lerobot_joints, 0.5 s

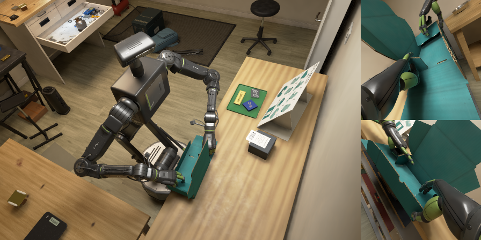R joints -34 58 23 129 69 -48 -11, 353 -314 912, 16 10 -98, 84 50 19, 63, tips 16 11 125, 24 90 126, 6 90 126, -10 40 66, -21 39 60. L joints 52 28 -82 100 56 -28 1, 424 -77 853, 11 -33 -94, -34 88 -35, 0, tips 22 -87 79, 28 -148 90, 6 -40 64, -10 -38 58, -22 -38 54. Torso joints 453. Base. Camera 751 -705 2138, -36 49 -79, 87 47 -11
{"right_j1.pos": -33.6, "right_j2.pos": 57.7, "right_j3.pos": 22.8, "right_j4.pos": 129.3, "right_j5.pos": 68.6, "right_j6.pos": -48.5, "right_j7.pos": -11.3, "right_grip.pos": 66, "right_thumb_x.pos": 15.6, "right_thumb_y.pos": 11.3, "right_thumb_z.pos": 124.7, "right_index_x.pos": 23.8, "right_index_y.pos": 89.5, "right_index_z.pos": 125.8, "right_middle_x.pos": 5.6, "right_middle_y.pos": 89.9, "right_middle_z.pos": 125.6, "right_ring_x.pos": -9.5, "right_ring_y.pos": 40.3, "right_ring_z.pos": 65.8, "right_little_x.pos": -21.1, "right_little_y.pos": 38.7, "right_little_z.pos": 59.6, "left_j1.pos": 52.0, "left_j2.pos": 28.5, "left_j3.pos": -81.8, "left_j4.pos": 99.5, "left_j5.pos": 55.5, "left_j6.pos": -27.7, "left_j7.pos": 1.4, "left_grip.pos": 0, "left_thumb_x.pos": 22.3, "left_thumb_y.pos": -86.6, "left_thumb_z.pos": 79.1, "left_index_x.pos": 27.6, "left_index_y.pos": -147.9, "left_index_z.pos": 90.4, "left_middle_x.pos": 5.6, "left_middle_y.pos": -40.0, "left_middle_z.pos": 64.0, "left_ring_x.pos": -10.4, "left_ring_y.pos": -37.7, "left_ring_z.pos": 58.4, "left_little_x.pos": -22.1, "left_little_y.pos": -37.8, "left_little_z.pos": 54.4, "t1.pos": 453.1, "forward.pos": 0.0, "left.pos": 0.0, "turn_left.pos": 0.0}

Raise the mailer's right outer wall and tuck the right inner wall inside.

{"right_j1.pos": -32.9, "right_j2.pos": 57.4, "right_j3.pos": 20.5, "right_j4.pos": 128.0, "right_j5.pos": 67.7, "right_j6.pos": -47.2, "right_j7.pos": -12.0, "right_grip.pos": 62, "right_thumb_x.pos": 15.3, "right_thumb_y.pos": 14.3, "right_thumb_z.pos": 124.7, "right_index_x.pos": 23.3, "right_index_y.pos": 89.6, "right_index_z.pos": 126.1, "right_middle_x.pos": 5.4, "right_middle_y.pos": 88.4, "right_middle_z.pos": 125.6, "right_ring_x.pos": -9.6, "right_ring_y.pos": 40.6, "right_ring_z.pos": 64.9, "right_little_x.pos": -21.2, "right_little_y.pos": 39.2, "right_little_z.pos": 58.9, "left_j1.pos": 52.1, "left_j2.pos": 27.7, "left_j3.pos": -82.9, "left_j4.pos": 97.9, "left_j5.pos": 55.4, "left_j6.pos": -29.5, "left_j7.pos": 1.2, "left_grip.pos": 0, "left_thumb_x.pos": 22.3, "left_thumb_y.pos": -87.3, "left_thumb_z.pos": 78.3, "left_index_x.pos": 27.0, "left_index_y.pos": -140.9, "left_index_z.pos": 99.5, "left_middle_x.pos": 5.5, "left_middle_y.pos": -40.0, "left_middle_z.pos": 64.0, "left_ring_x.pos": -10.4, "left_ring_y.pos": -37.8, "left_ring_z.pos": 58.2, "left_little_x.pos": -21.9, "left_little_y.pos": -37.8, "left_little_z.pos": 54.4, "t1.pos": 452.6, "forward.pos": 0.0, "left.pos": 0.0, "turn_left.pos": 0.0}
